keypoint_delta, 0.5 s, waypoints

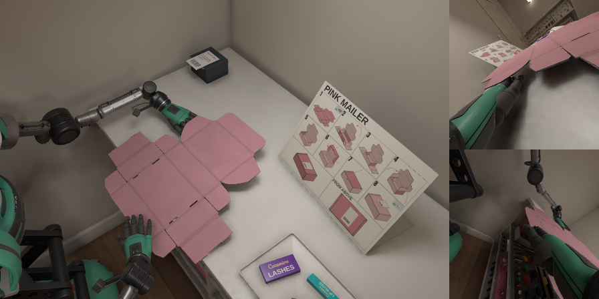R -279 1079 550, 1 95 30, -31 -28 91, 30, tips 56 104 75, 27 143 97, 5 154 102, -17 147 96, -40 121 87. L -166 1062 1005, 31 93 -21, -77 38 52, 30, tips 55 -104 74, 27 -144 96, 5 -153 102, -18 -145 97, -40 -123 85. Base. Camera 1820, -2 75 66, 100 2 0

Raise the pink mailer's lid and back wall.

R508460541489501491509506487t500500500i500500500m499500500r499500500l500501498 L509500494503498497494501499t500500500i499501501m500501501r500500500l500500500 B500500500
